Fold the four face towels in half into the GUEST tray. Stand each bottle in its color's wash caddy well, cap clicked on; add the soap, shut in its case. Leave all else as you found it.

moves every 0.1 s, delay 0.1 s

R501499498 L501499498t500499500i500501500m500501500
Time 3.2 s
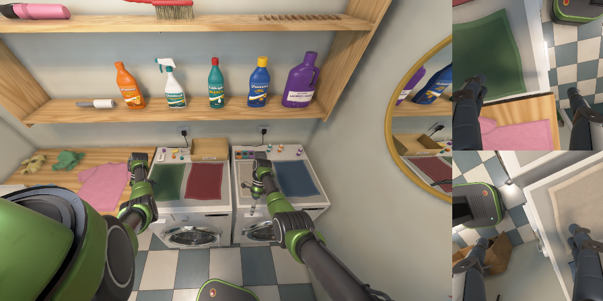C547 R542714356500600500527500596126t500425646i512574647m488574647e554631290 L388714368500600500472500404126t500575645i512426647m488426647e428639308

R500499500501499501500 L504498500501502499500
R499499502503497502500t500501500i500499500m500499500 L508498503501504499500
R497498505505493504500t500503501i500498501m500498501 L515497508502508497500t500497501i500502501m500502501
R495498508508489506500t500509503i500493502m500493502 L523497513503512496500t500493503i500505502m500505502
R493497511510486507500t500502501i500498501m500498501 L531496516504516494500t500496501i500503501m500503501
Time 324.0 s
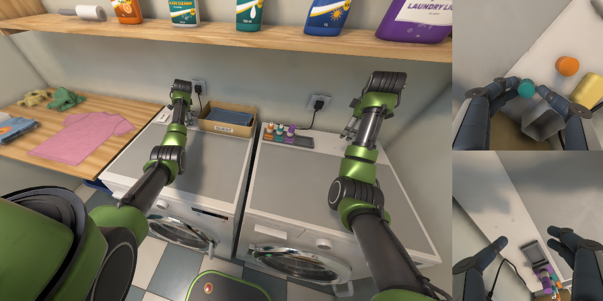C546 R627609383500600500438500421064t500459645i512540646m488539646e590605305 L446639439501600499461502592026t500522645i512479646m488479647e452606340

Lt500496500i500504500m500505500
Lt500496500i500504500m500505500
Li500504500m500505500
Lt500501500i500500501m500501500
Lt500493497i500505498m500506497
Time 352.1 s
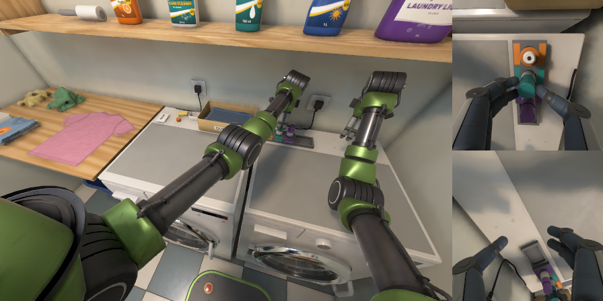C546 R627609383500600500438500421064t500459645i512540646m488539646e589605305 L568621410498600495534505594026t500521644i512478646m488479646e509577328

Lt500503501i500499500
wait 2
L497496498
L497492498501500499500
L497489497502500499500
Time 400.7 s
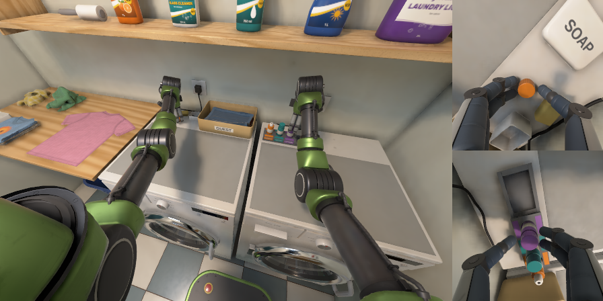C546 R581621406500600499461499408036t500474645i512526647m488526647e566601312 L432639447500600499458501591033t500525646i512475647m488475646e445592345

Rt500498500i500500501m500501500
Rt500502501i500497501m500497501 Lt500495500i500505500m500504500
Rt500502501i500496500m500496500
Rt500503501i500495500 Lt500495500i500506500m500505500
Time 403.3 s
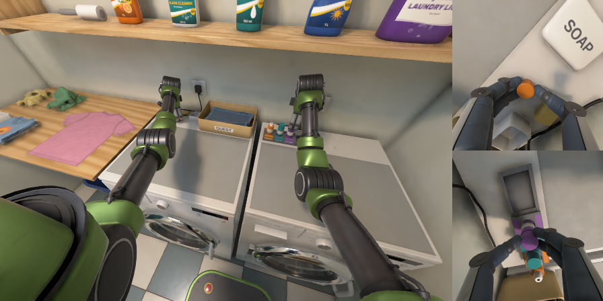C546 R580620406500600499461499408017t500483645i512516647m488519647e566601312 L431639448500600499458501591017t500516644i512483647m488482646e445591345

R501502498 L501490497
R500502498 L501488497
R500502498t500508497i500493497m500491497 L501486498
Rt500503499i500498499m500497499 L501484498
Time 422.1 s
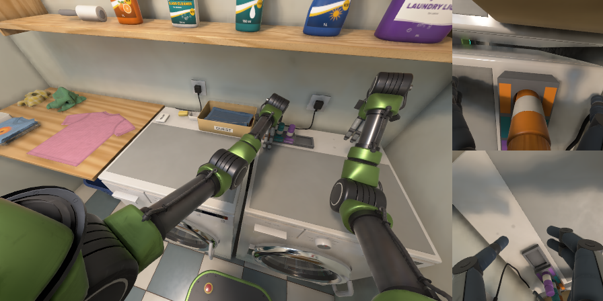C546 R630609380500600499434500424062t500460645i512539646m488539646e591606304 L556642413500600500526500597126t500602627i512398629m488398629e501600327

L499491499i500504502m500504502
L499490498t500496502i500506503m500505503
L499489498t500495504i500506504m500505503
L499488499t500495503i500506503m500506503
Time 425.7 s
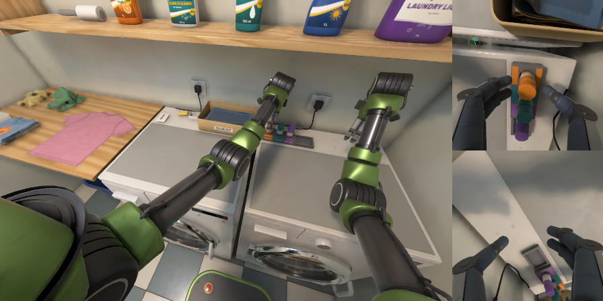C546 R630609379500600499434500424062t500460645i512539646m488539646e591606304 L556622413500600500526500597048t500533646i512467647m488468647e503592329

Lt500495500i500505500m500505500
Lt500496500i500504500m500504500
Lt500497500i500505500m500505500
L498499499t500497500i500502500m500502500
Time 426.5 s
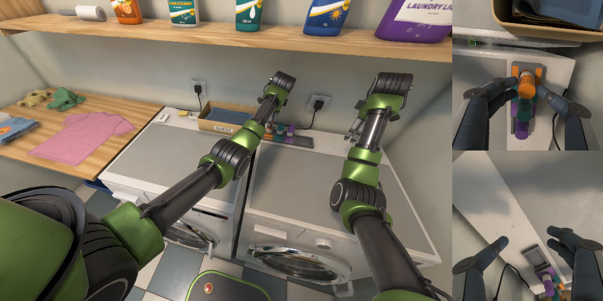C546 R630609379500600499434500424062t500460645i512539646m488539646e591606304 L556621414500600500526500597027t500521644i512477646m488477645e503591329

Lt500504501i500498501
hold
hold
hold
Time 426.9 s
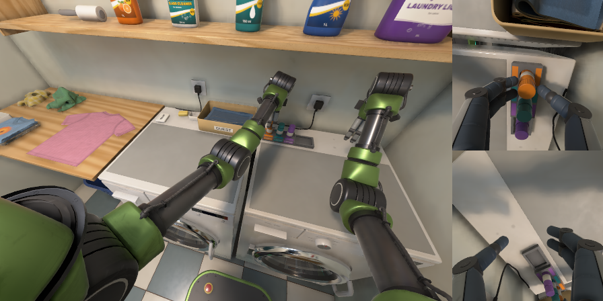C546 R630609379500600499434500424062t500460645i512539646m488539646e591606304 L556621414500600500526500597032t500525645i512476647m488476646e503591329

hold
Lt500496500i500505500m500505500
hold
Lt500495500i500506500
Lt500496500i500506500m500505500
Lt500496500i500506500m500504500
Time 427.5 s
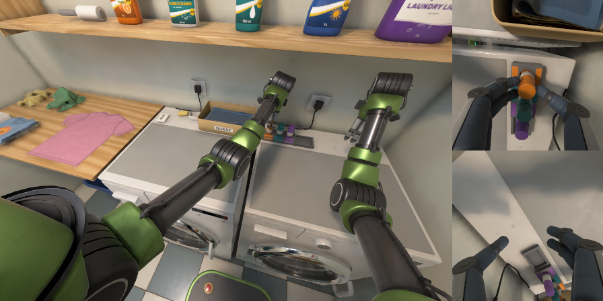C546 R630609379500600499434500424062t500460645i512539646m488539646e591606304 L556621414500600500526500597023t500521645i512481647m488480646e503591329

Lt500495500i500506500m500504500
Lt500501500i500500499m500502500
Lt500494498i500505498m500504499
Lt500488495i500510496m500508497
Lt500483493i500514495m500512495
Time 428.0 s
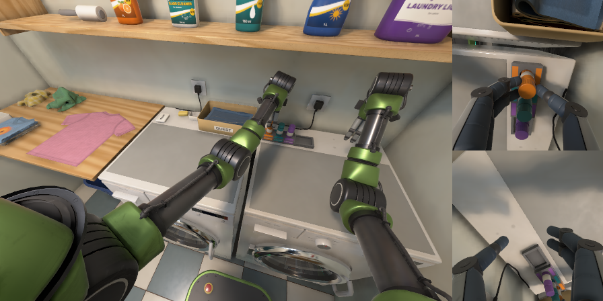C546 R630609379500600500434500424062t500460645i512539646m488539646e591606304 L556621414500600500526500597020t500520646i512483647m488483647e503591329

hold
Li500514495
hold
hold
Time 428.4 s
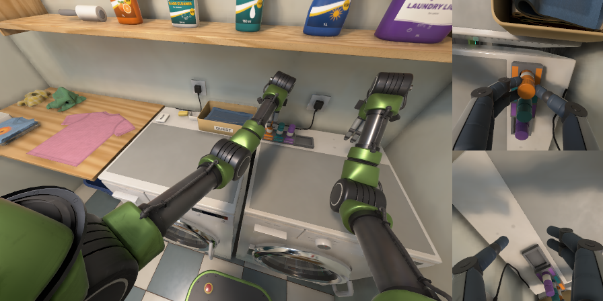C546 R630609379500600499434500424062t500460645i512539646m488539646e591606304 L556621413500600500526500597017t500518644i512483647m488484646e503591329

hold
hold
L499498499
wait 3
L499498499
L499497499
L498496499
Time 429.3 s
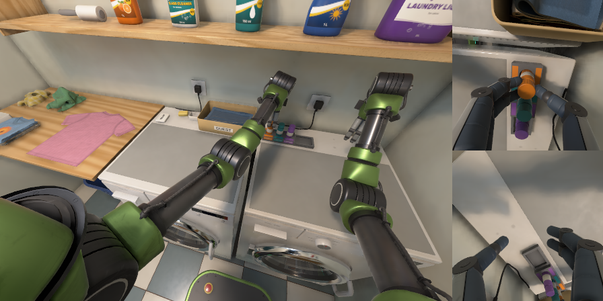C546 R630609379500600499434500424062t500460645i512539646m488539646e591606304 L556621414500600500526500597017t500518644i512483647m488484646e503591329

L498496499
L498496499
L499496499
hold
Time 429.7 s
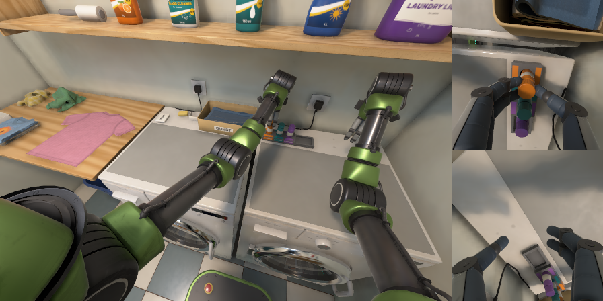C546 R630609379500600499434500424062t500460645i512539646m488539646e591606304 L556620414500600500526500597017t500518644i512483647m488484646e503591329

hold
L498498499
hold
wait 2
L499500499
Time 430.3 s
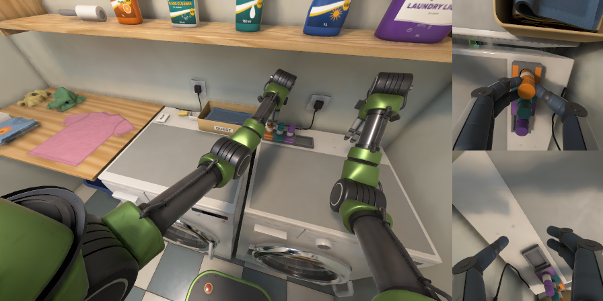C546 R630609379500600499434500424062t500460645i512539646m488539646e591606304 L556620414500600500526500597017t500518644i512483647m488484646e503590329

L499501499
L499502499
L498502499
L498502499
L498502499t500490496i500511496m500509497
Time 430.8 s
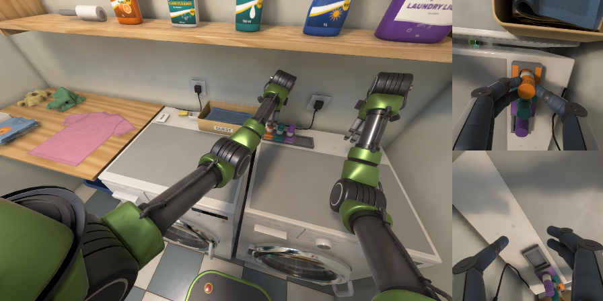C546 R630609379500600500434500424062t500460645i512539646m488539646e591606304 L556621414500600500526500597017t500518644i512483647m488484646e503591329

Lt500496499i500504499m500503499
Lt500501500i500499500m500499500
Lt500502500i500498500m500498500
Lt500503500i500497500m500497500
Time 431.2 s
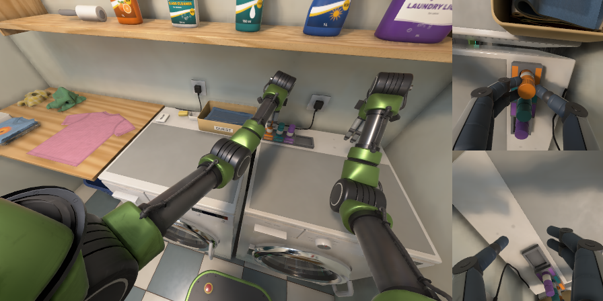C546 R630609379500600499434500424062t500460645i512539646m488539646e591606304 L556621414500600500526500597021t500520645i512482647m488482646e503591329

Lt500504500i500496500m500496500
Lt500507500i500492500m500492500
Lt500505500
Li500496499
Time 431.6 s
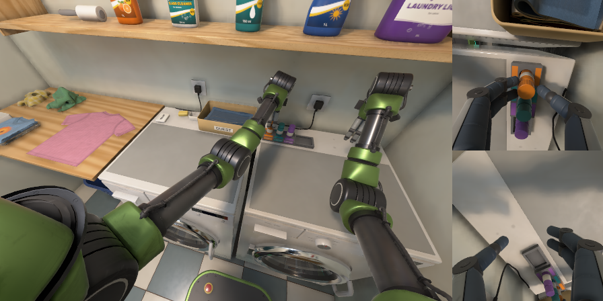C546 R630609379500600499434500424062t500460645i512539646m488539646e591606304 L556621414500600500526500597031t500525645i512477647m488477646e503591329

hold
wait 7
L499497499
L499496499t500501500i500499500
L498493499
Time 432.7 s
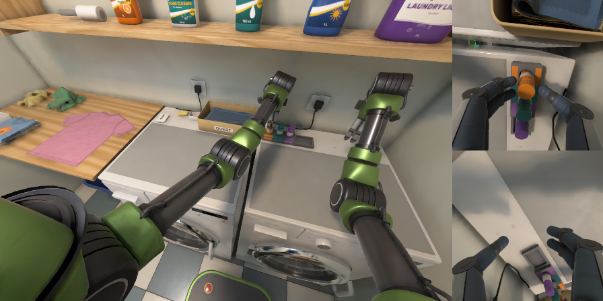C546 R630609379500600499434500424062t500460645i512539646m488539646e591606304 L556621414500600500526500597035t500527645i512474646m488474646e503591329

L498492499m500499500
L498489499t500501500
L498488499500499500500t500502500i500498500m500498500
L497487499
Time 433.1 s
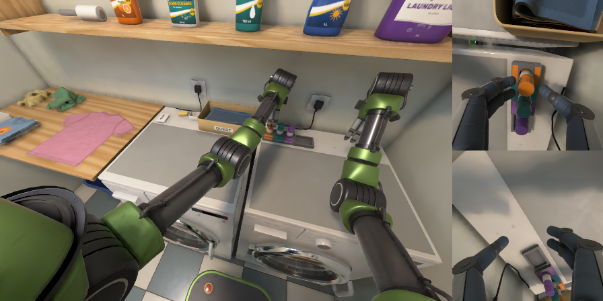C546 R630609379500600499434500424062t500460645i512539646m488539646e591606304 L556619414500600500526500597037t500528645i512473646m488473646e503590329

L496487499m500498500
L496488499
L495488500500499500500t500502500i500498500m500498500
L494489501501498500500m500499500
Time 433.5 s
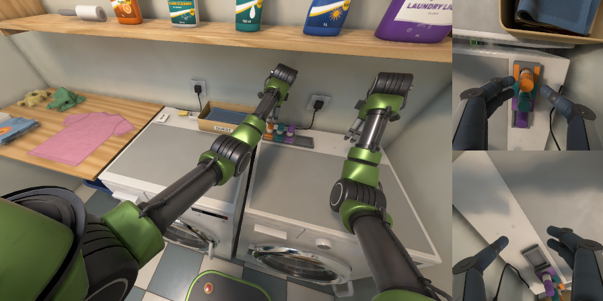C546 R630609379500600499434500424062t500460645i512539646m488539646e591606304 L555614414500600500525500597041t500529645i512472646m488471646e503587330

L491490502501497500500m500498500
L485491503501496499500
L478492505501495499500t500502500i500498500m500498500
L473493507501495500500
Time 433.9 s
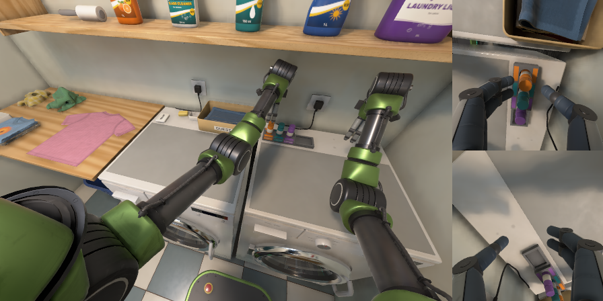C546 R630609379500600499434500424062t500460645i512539646m488539646e591606304 L552611415500600501522499598044t500531645i512470646m488470646e502588331

L470495509501495500500
L470497509501494500500m500499500
L470499509501494500500t500501500i500499500m500499500
L471498509501494500500
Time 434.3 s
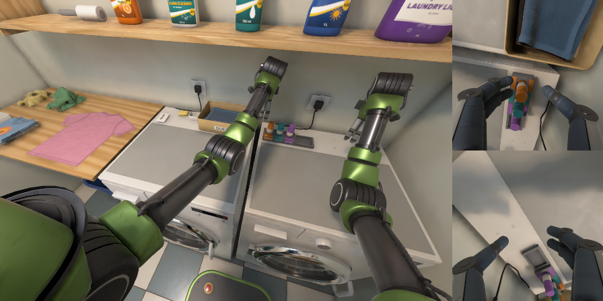C546 R630609379500600499434500424062t500460645i512539646m488539646e591606304 L544610418500600502516498599047t500532645i512469646m488469646e499590332

L471498510501494500500
L471499510501494500500
L470500511502494500500t500501500i500498500m500498500
L469500511502494500500
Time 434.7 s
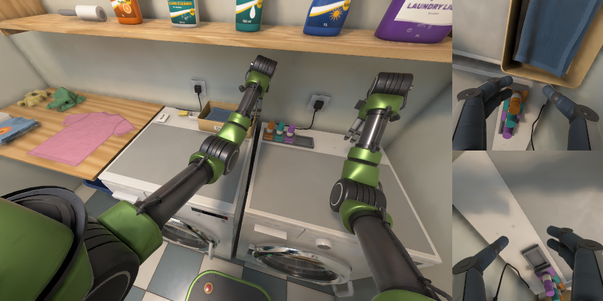C546 R630609379500600499434500424062t500460645i512539646m488539646e591606303 L534609422500600503509497600048t500533645i512468646m488468646e494592334

L468499512502494500500t500502500
L468499512501494500500
L468499513501495500500
L469499512501495500500
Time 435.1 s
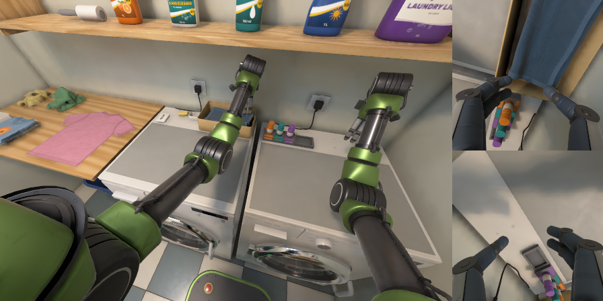C546 R630609379500600499434500424062t500460645i512539646m488539646e591606303 L522609427500600505501495600051t500535645i512467646m488467646e488594337

L471499512501495500500m500499500
L475499510501496500500
L479499508501496500500
L483499506
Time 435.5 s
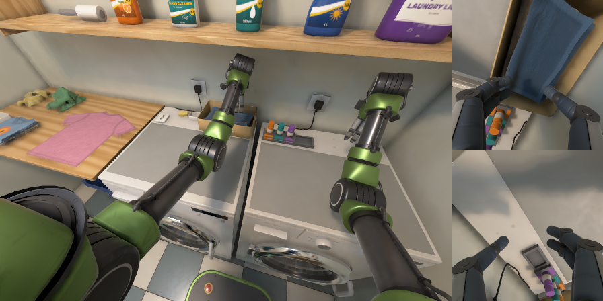C546 R630609379500600499434500424062t500460645i512539646m488539646e591606303 L514609431500600506496494600051t500535645i512467646m488466646e485594338

L487499504501498500500
L492500502
hold
hold
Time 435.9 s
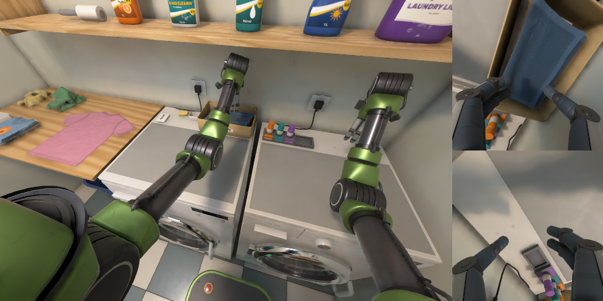C546 R630609379500600499434500424062t500460645i512539646m488539646e591606303 L509609433500600507493493600052t500535645i512467646m488466646e483594339

L499499499
hold
B500501500
B500507500
B500516500
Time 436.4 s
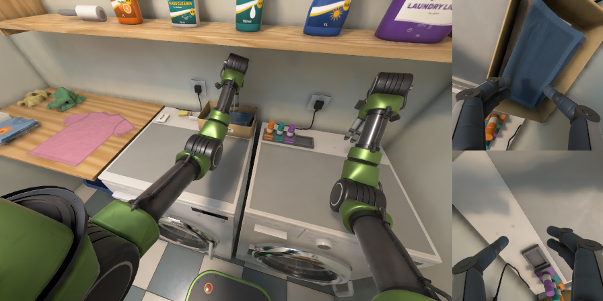C546 R630609379500600500434500424062t500460645i512539646m488539646e590606304 L508609433499600507493493599052t500535645i512467646m488466646e482594339

R497498500500500500500 B500528500
B500539501
B500549501
B500557501
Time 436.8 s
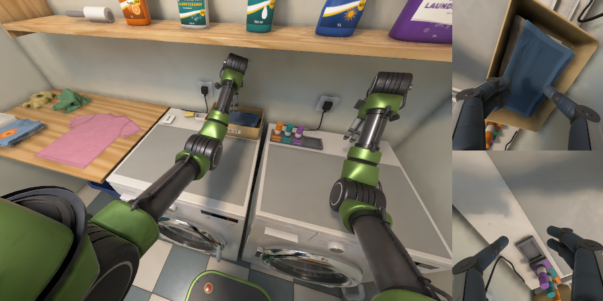C548 R626615377500600500435500424062t500460645i512539646m488539646e590612300 L505616429499600507492493599052t500535645i512467646m488466646e481601335

B500562500
B500565501
B500567501
B500566501
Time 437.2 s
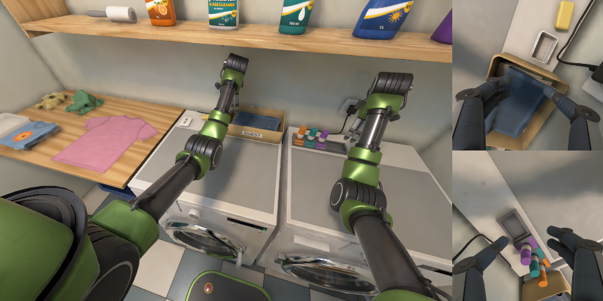C547 R619611380500600499435500424062t500460645i512539646m488539646e580607304 L498611433499600507493493599052t500535645i512467646m488466646e471596339

B500563500
B500558501
R501500498 B500551501
B500542501
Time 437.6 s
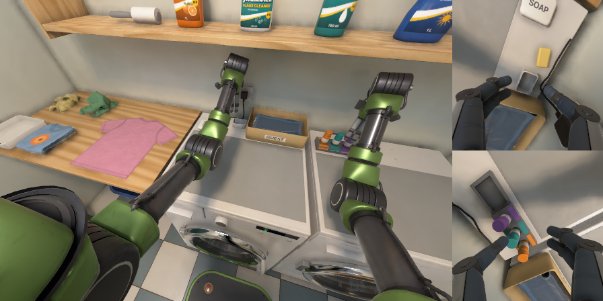C547 R626612379500600499434500424062t500460645i512539646m488539646e591609302 L505613432500600507493493600052t500535645i512467646m488466646e482598338

B500532500
B500520500
B500509500
hold
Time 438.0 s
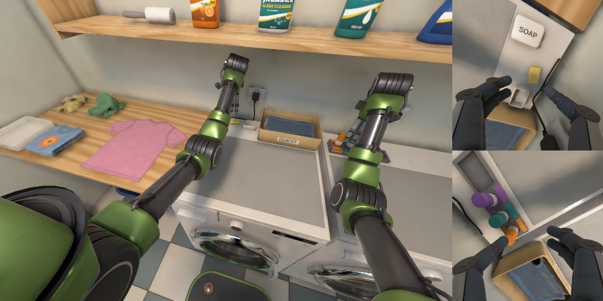C547 R629610378500600499434500425062t500460645i512539646m488539646e590607302 L508612432500600507494493600052t500535645i512467646m488466646e482596338

hold
hold
hold
hold
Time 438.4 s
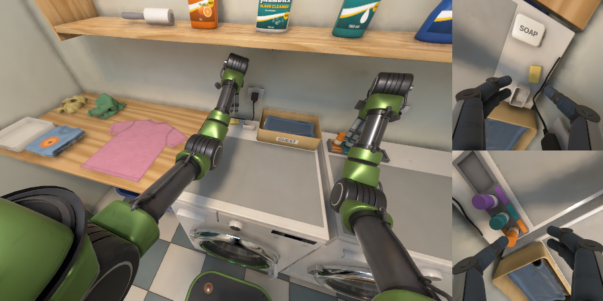C547 R630610380500600499435500424062t500460645i512539646m488539646e590606304 L508610433499600507493493599052t500535645i512467646m488466646e482595339

L499501500
L501504501
L502507502
L502509504
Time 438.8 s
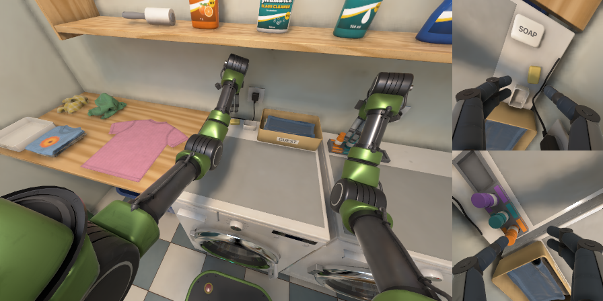C547 R630609380500600499435500424062t500460645i512539646m488539646e591606304 L509611433499600507493493599052t500535645i512467646m488466646e483595339

L502512505499500500500
L502515507
L502516507499501500500
L502517507
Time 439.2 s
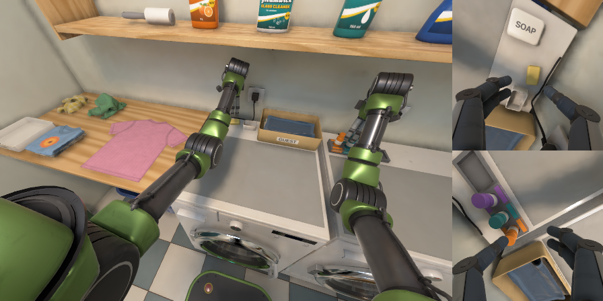C547 R630609380500600499435500424062t500460645i512539646m488539646e591606304 L510616435499600506493494600052t500535645i512467646m488466646e483594339

L502517506
L502517506499500499500
L502517505
L501516505
